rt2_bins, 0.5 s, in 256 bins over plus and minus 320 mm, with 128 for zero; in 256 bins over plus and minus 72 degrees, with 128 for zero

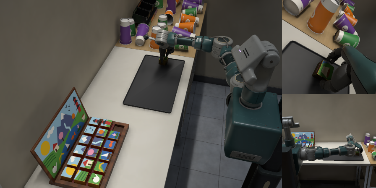R 479 -641 46, -1 0 -100, -12 -99 0, 55, tips 15 12 124, 24 82 126, 7 82 125, -10 40 66, -21 39 59. Base. Camera 236 817 1032, 19 -73 -66, -97 -26 0

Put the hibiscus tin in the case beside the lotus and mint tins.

0 128 128 127 128 128 128 139 128 131 128 128 126 128 128 126 128 128 128 128 128 128 128 128 128 128
